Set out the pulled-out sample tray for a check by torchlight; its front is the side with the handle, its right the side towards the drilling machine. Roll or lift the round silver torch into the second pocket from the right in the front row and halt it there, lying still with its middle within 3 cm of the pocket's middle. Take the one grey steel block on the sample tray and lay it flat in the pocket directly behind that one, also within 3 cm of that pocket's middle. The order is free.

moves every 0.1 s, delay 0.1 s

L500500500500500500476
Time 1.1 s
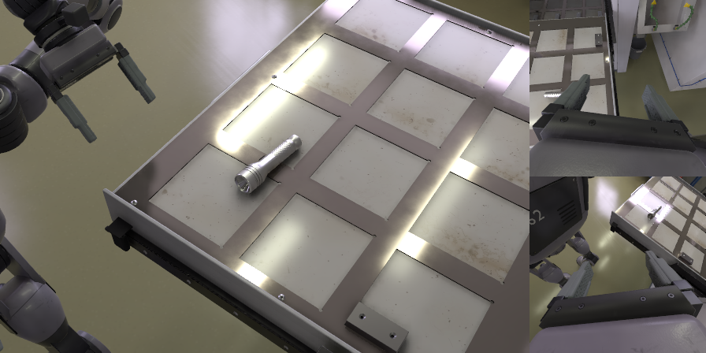C551 R411666321518562576592462508094e348677258 L444664409558563448425514435094e418675494

L507504504500497500500
L517511510500493501500
L523515515499488502500
L525516516498484503500
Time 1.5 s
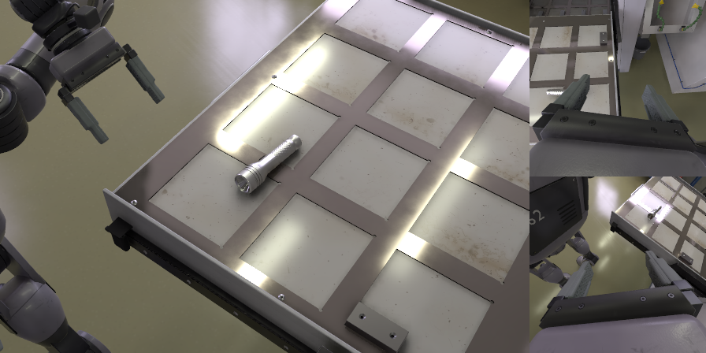C551 R411666321518562576592462508094e348677258 L449667412560563451430513430086e414675495

L525517516498482503500
L524517515499481504500
L523516516499481503500
L524517516499482503500
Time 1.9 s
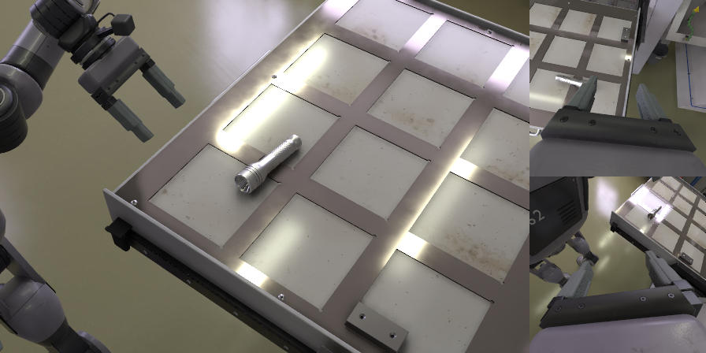C551 R411666321518562576592462508094e348677258 L459674418567566466449508414070e407674497

L523517516498482503500
L523517515498481504500
L522517515498481503500
L522518515499482503500e513498496
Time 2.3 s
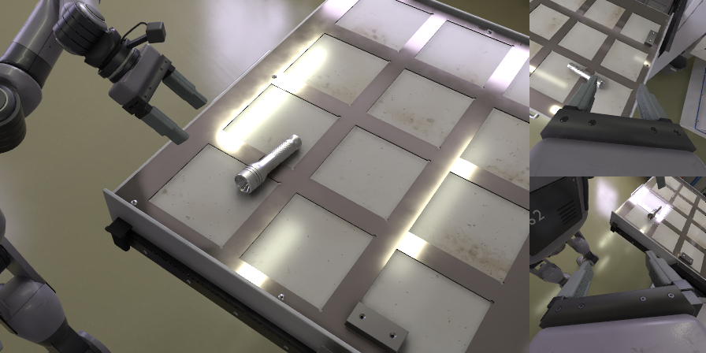C551 R411666321518562576592462508094e348677258 L469681424571569483474503404070e408670497

L521518516499482503500
L521519516499482504500
L520519515498482504500
L520519515498482503500
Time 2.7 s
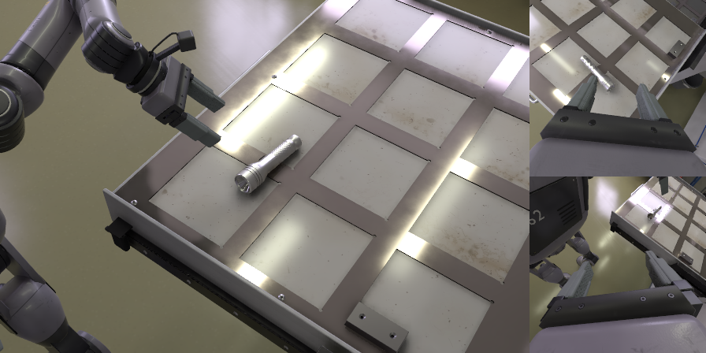C551 R411666321518562576592462508094e348677258 L478688431569572500499501400070e413669495

L519520515499481503500
L519520515499481503500
L519520514499482503500
L518520514499482504500
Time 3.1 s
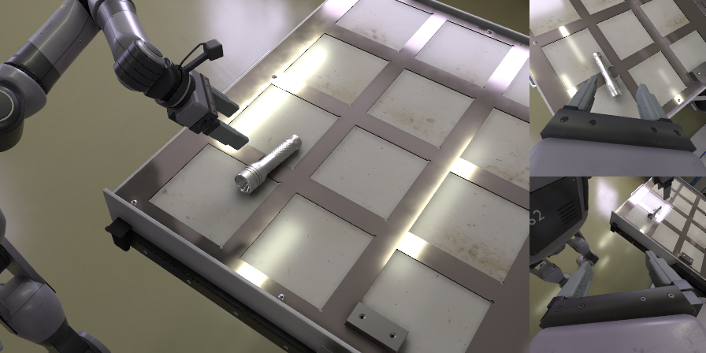C551 R411666321518562576592462508094e348677258 L486696437564575516526499403070e421670492

L517521514499482504500
L517522514498482503500
L516522514498482503500
L515523514499481503500
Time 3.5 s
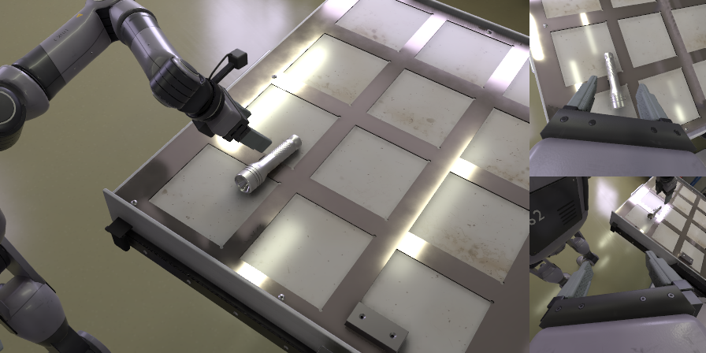C551 R411666321518562576592462508094e348677258 L494705443554579530550499413070e428674488

L514523513499482503500
L514524512499483503500
L512522511499486503500
L510520509499490502500
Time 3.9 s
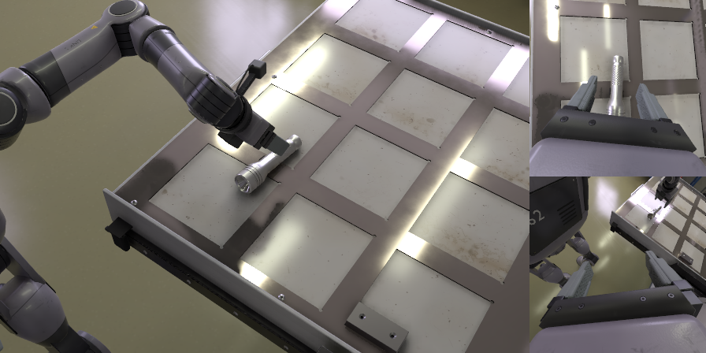C551 R411666321518562576592462508094e348677258 L500715448541582540570500429070e435680483

L507513506500494500500
L503507503500498500500
L501502501
hold
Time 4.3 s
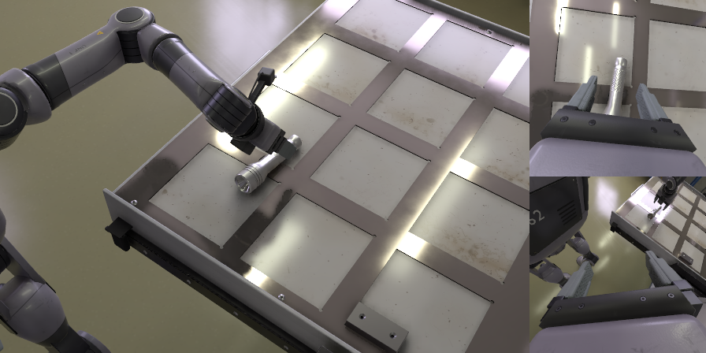C551 R411666321518562576592462508094e348677258 L502720450537583543575501434070e437682481

hold
L501501500
L504510503
L506521506
L507524507499500500500
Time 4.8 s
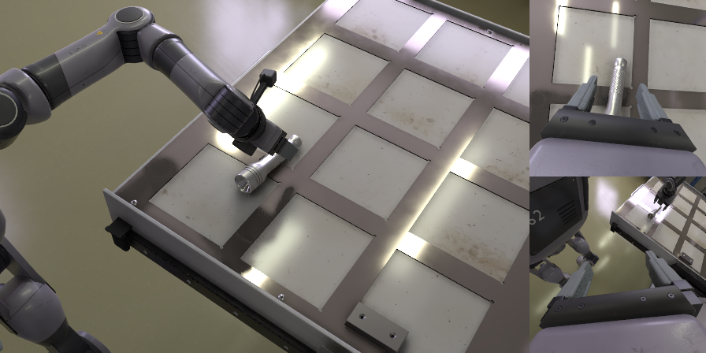C551 R411666321518562576592462508094e348677258 L503722451537583542575501434070e437682482

L506521505
L504516504
L502512502
L501506502
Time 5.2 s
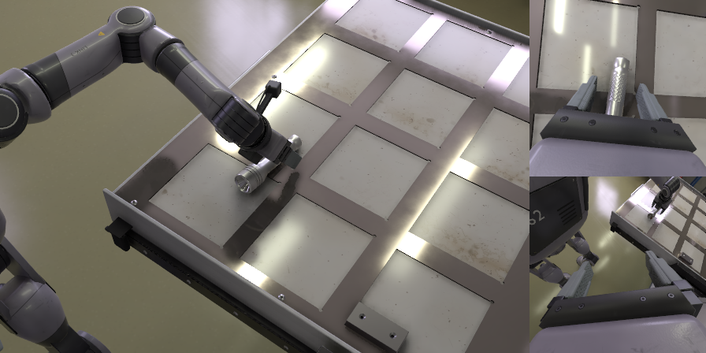C551 R411666321518562576592462508094e348677258 L506730453537583542575500434070e436683482

hold
L500500500
L500500499500500500460
L500500500500500500460
L500500500500500500460
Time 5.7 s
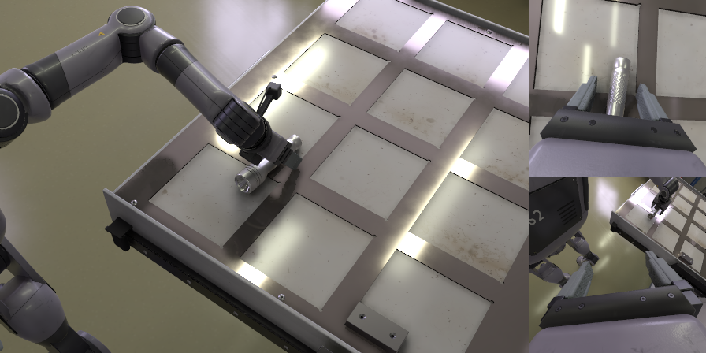C551 R411666321518562576592462508094e348677258 L506731453537583542575500434070e436683482

L500500500500500500460
L500500500500500500470
L500500500
hold
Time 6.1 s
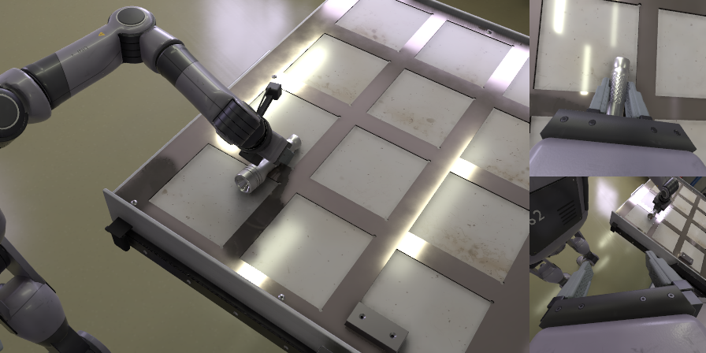C551 R411666321518562576592462508094e348677258 L506731453537583542575500434029e436683482

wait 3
L500490500
L501480502500501500500
L503471508500506500500
L505469516500511500500
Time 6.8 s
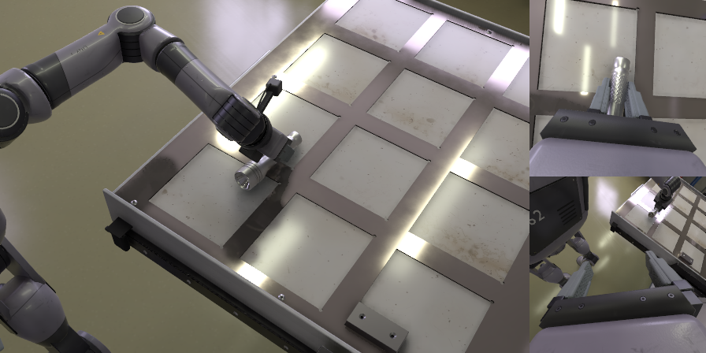C551 R411666321518562576592462508094e348677258 L506728453537583542575500434029e436682482

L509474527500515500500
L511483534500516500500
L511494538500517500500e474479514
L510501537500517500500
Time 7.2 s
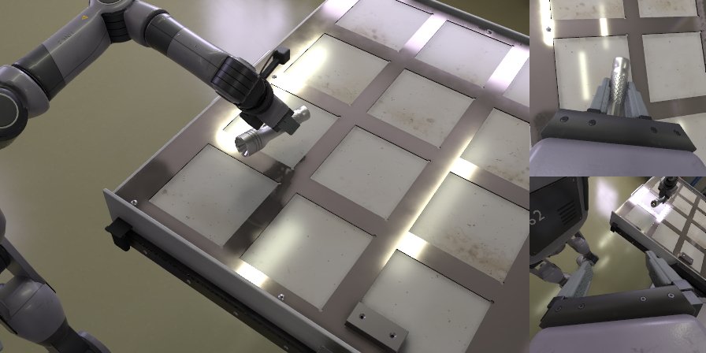C551 R411666321518562576592462508094e348677258 L509718463544583534561500421029e428673488

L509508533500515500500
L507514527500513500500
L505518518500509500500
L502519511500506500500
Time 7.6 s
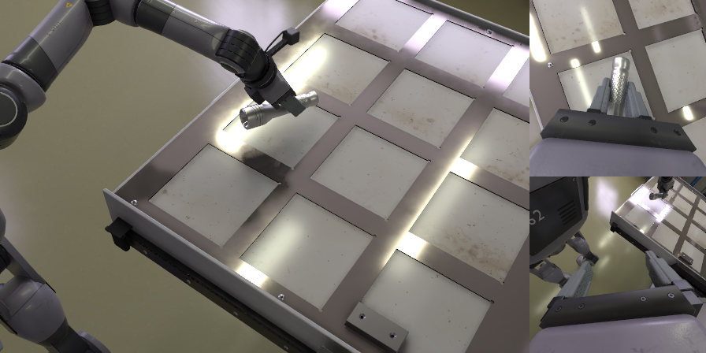C551 R411666321518562576592462508094e348677258 L513721477551583523542500409029e420668492

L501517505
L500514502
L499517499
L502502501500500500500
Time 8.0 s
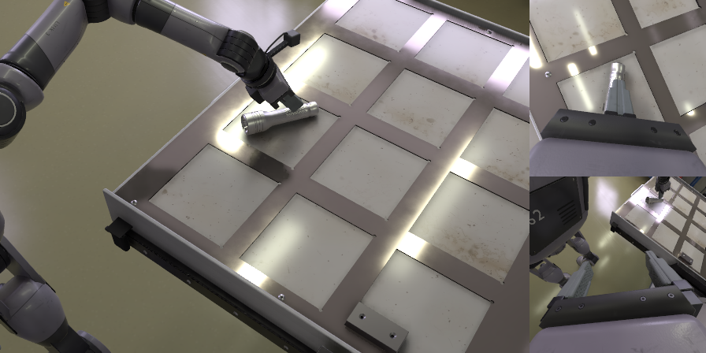C551 R410666321519562576592462508094e348677258 L514725480554582521537499407000e419667492

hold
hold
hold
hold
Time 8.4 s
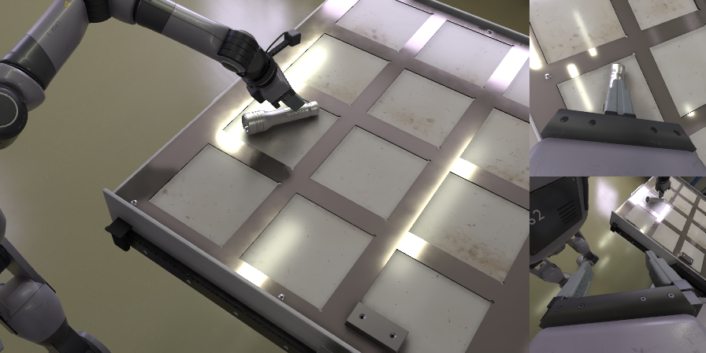C551 R411666321518562576592462508094e348677258 L515725480554581520537499407000e419667492

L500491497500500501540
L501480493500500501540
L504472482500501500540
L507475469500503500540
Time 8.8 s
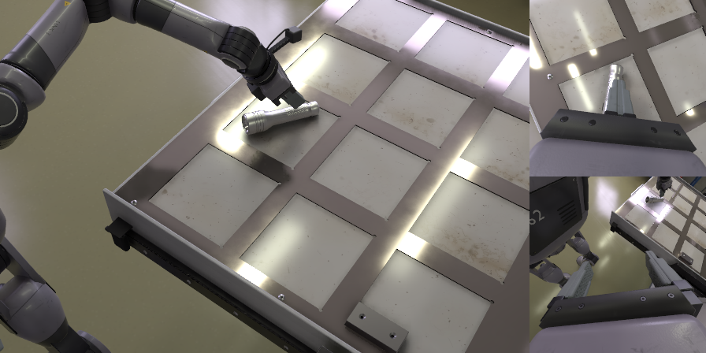C551 R411666321518562576592462508094e348677258 L515721479554582521537499407000e419667492

L511483457499507500540
L513491450499510500534
L513496446500513499500
L513499445500514499500
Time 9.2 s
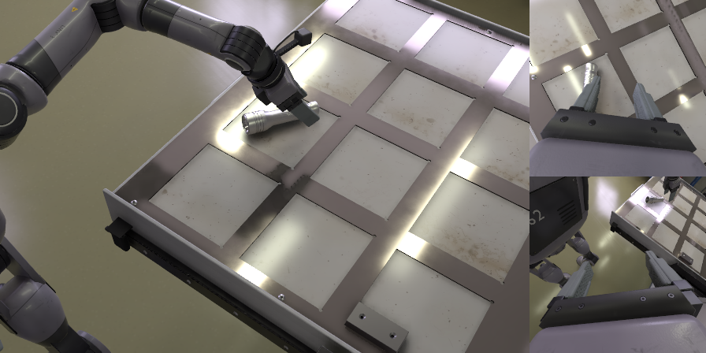C551 R411666321518562576592462508094e348677258 L519713463555582515528498404071e426672489

L512500445500514499500
L512500445500514499500
L513500445500515499500
L513500445500515499500
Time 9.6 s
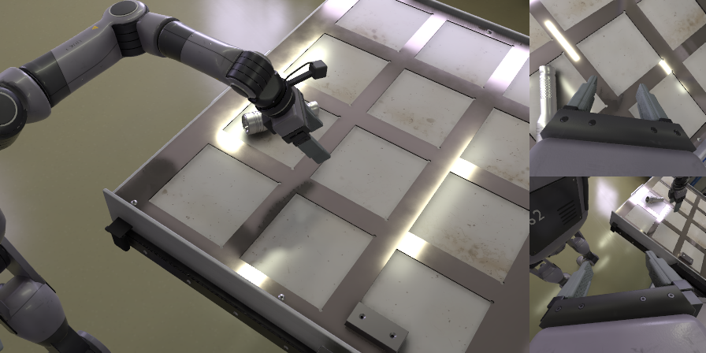C551 R411666321518562576592462508094e348677258 L524713440558581504508499400070e436681482

L512501445500515499500
L511501445499514499500
L512502445499514499500e521514468
L512503445500515499500e520510466
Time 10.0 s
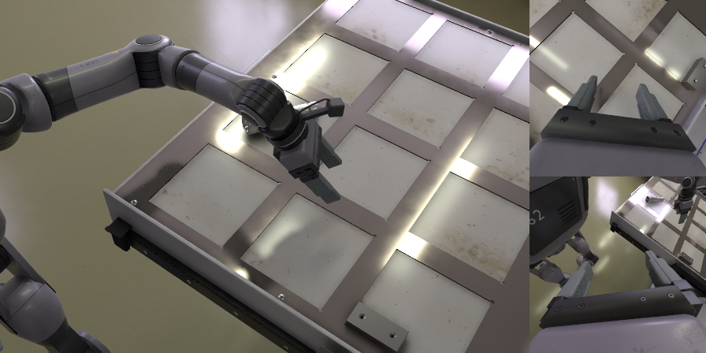C551 R411666321518562576592462508094e348677258 L529713418558581491487498401070e447690470

L511503445500515499500
L510504445500514499500
L511504446500514499500
L511505447500514499500
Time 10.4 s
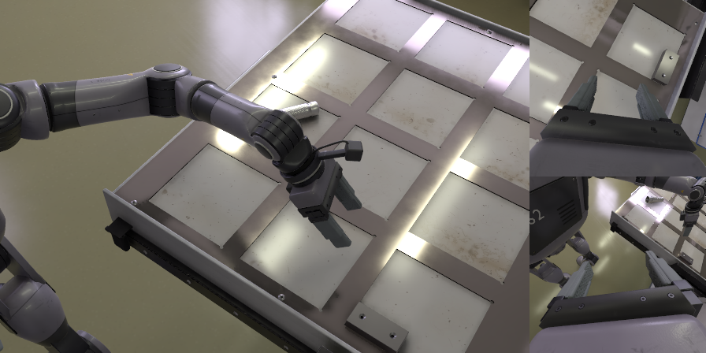C551 R411666321518562576592462508094e348677258 L533714395556580479467498406070e455694454

L509505451500513499500
L508506456500512499500
L508505462499510499500
L507505466499508499500
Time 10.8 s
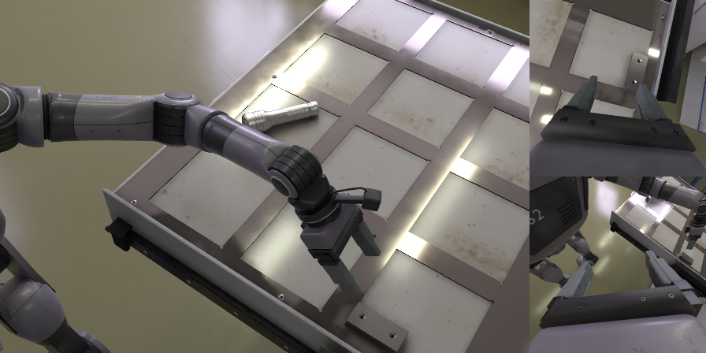C551 R411666321518562576592462508094e348677258 L538716374552580469449499414070e459695438

L505504472500505499500
L504503479500503499500
L502502488
L501501495
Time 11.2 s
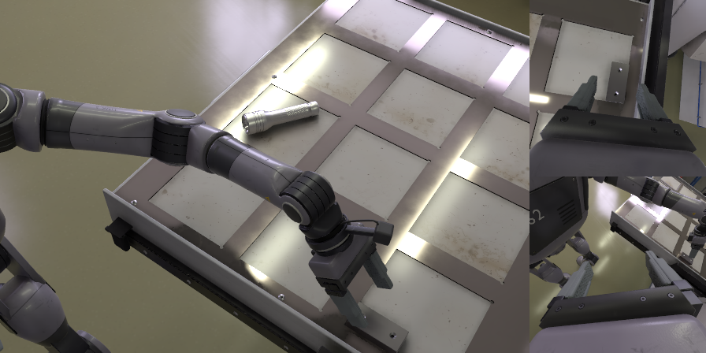C551 R411666321518562576592462508094e348677258 L540718362550579464442499419070e461695427

L501500499
hold
hold
hold
L504511498
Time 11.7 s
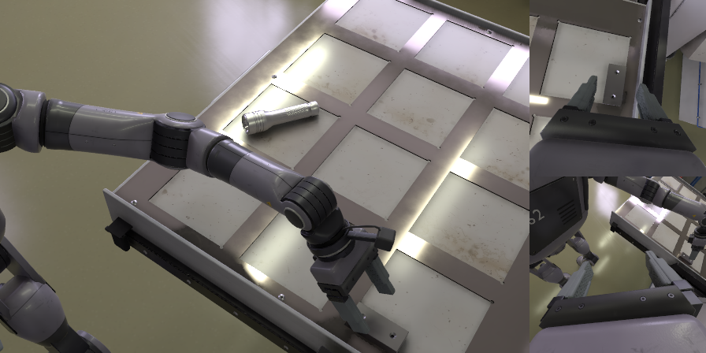C551 R411666321518562576592462508094e348677258 L540718361550579464442499419070e461694426

L507522497
L507527496500500501500
L506523497
L505517497
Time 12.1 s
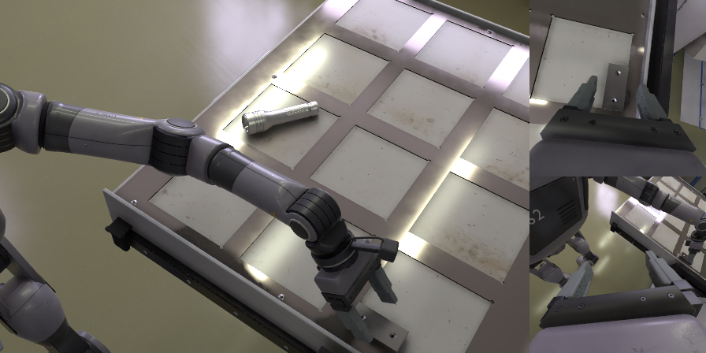C551 R411666321518562576592462508094e348677258 L543725360549579463442499419070e460696424

L504512498
L502506499
hold
hold
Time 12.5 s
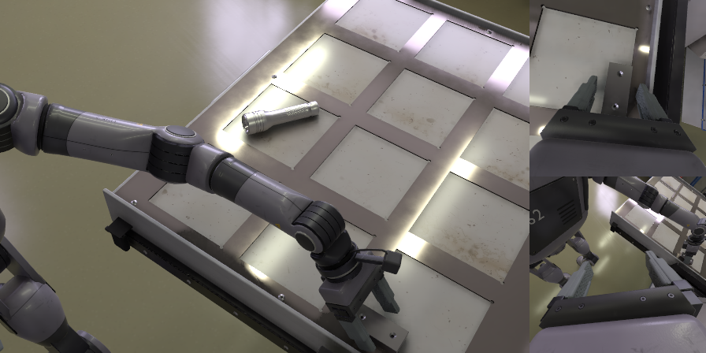C551 R411666321518562576592462508094e348677258 L544731359549579463442498419070e460698421

L500500500500500500460
L500500500500500500460
L500500500500500500460
hold
L500500500500500500460
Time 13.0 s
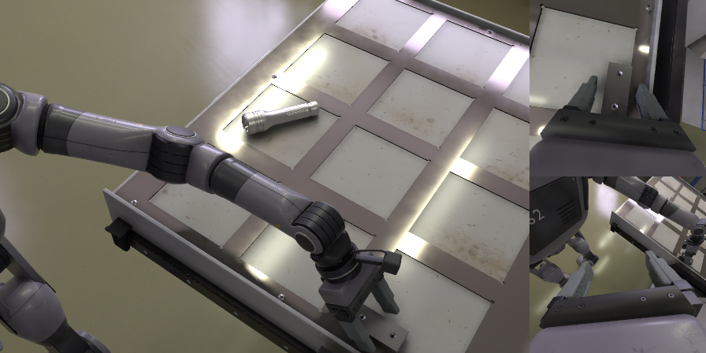C551 R411666321518562576592462508094e348677258 L544731359549579463442498419056e460698421

L500500500500500500490
L500500500500500500490
L500500500500500500490
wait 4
L500488501
L501476503
L502463511499499499500
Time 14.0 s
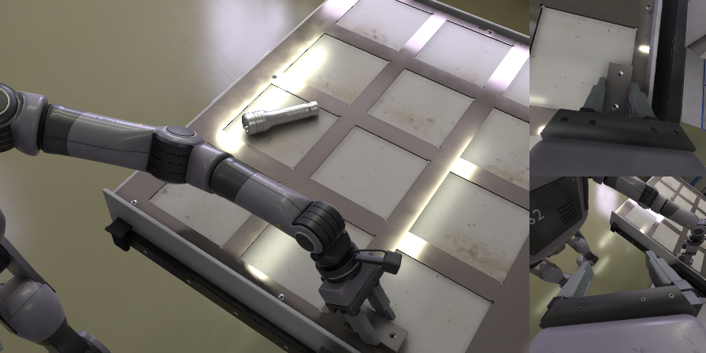C551 R411666321518562576592462508094e348677258 L544730359549579464442498419041e460697421

L502461523499497499500
L504469539499494500500
L505480550500492500500
L505491557500491500500
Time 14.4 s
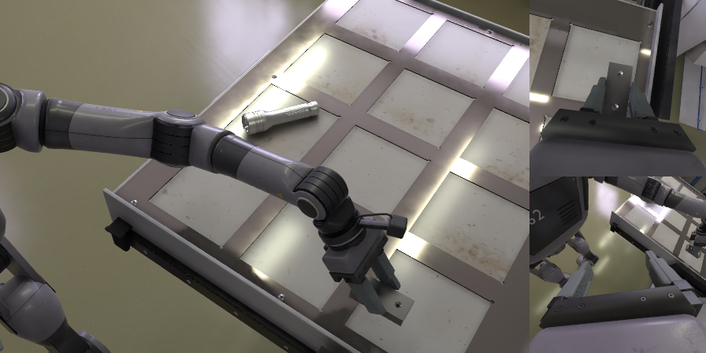C551 R411666321518562576592462508094e348677258 L545717368550579465445498416041e461692427

L505496558500490500500
L505500559500490500500
L505499558500490500500
L505499559500490500500
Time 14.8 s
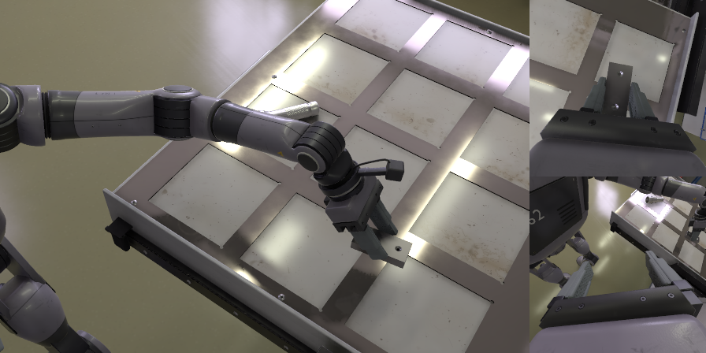C551 R411666321518562576592462508094e348677258 L548715392555579473457498410041e459693443

L505499558500490500500
L504499558500490500500
L504499558501490500500
L504501556501490499500
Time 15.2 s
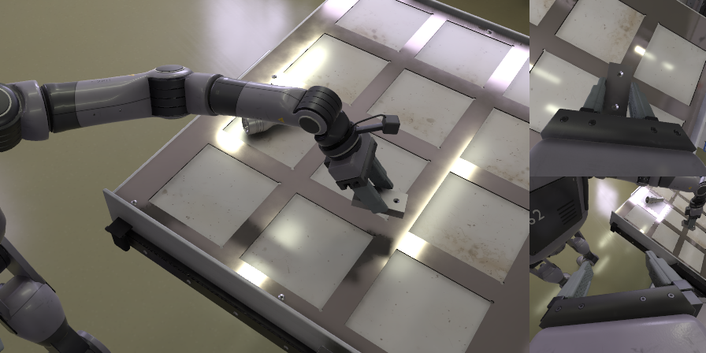C551 R411666321518562576592462508094e348677258 L550715416558579480471498404041e455692455

L504504552500491499500
L503510544500493500500
L502515536500495500500
L500521524
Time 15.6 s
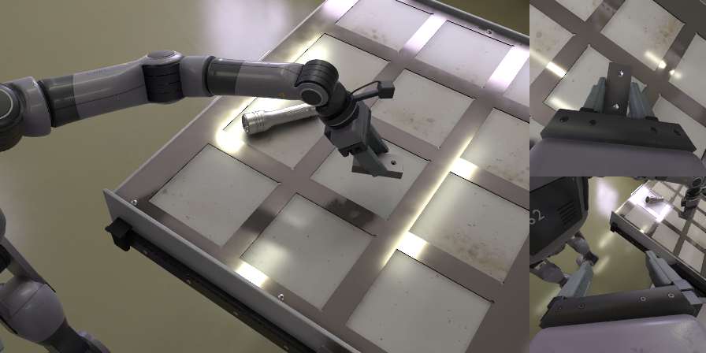C551 R411666321518562576592462508094e348677258 L552718437560579488483498401041e451691463

L499522516
L499519507
L499514503
L499508500
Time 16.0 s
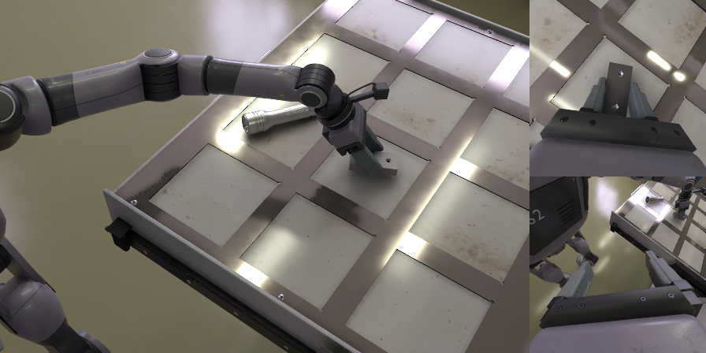C551 R411666321518562576592462508094e348677258 L552727445560579489485498401041e449693465

L499503500
hold
hold
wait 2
L499497499
